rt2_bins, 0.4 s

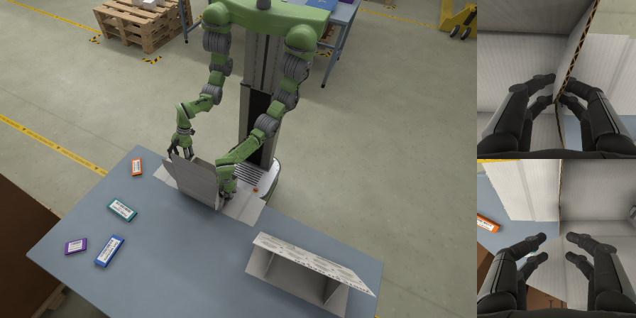R 561 -139 973, 40 0 -91, 0 100 -1, 30, tips 18 -23 146, 18 23 146, -18 23 146, -18 -23 146. L 553 104 827, 1 0 -100, 0 100 0, 0, tips 18 6 146, 18 -7 146, -18 -4 143, -18 9 145. Base. Camera 1080 416 1959, -54 -25 -80, -46 89 2

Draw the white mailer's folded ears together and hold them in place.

0 127 128 131 129 125 128 194 128 128 128 128 128 128 128 128 128 128 128 128 128 126 115 128 128 128 255 128 128 128 128 128 128 128 128 128 128 128 128 128 128 128
